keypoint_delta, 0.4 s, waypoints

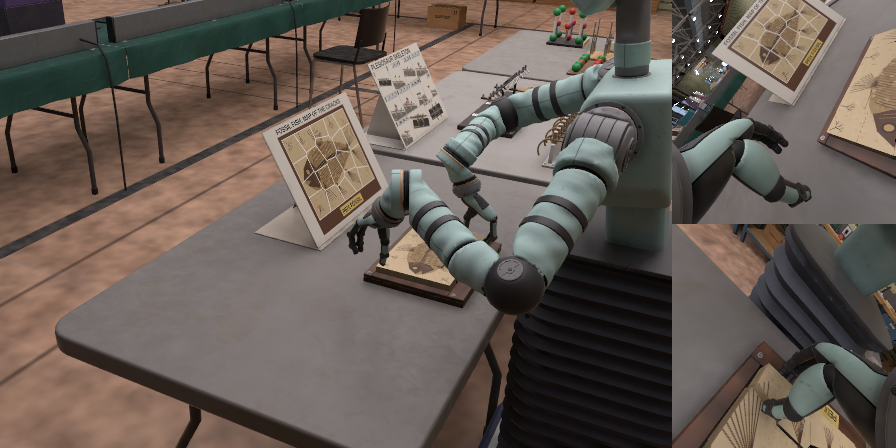R 340 729 1440, -16 98 8, 84 18 -52, 32, tips 13 16 105, 17 59 105, 3 61 105. L 84 669 1244, 0 100 0, 67 0 -74, 55, tips 12 -5 104, 18 -73 106, 3 -73 105. Base. Camera 771, 1 44 90, 100 -2 0

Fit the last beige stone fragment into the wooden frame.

R517507490488491508463495524t500505500i500497500m500498500 L500500500503500497497500504t500500500i500501500m500500500 B500500500
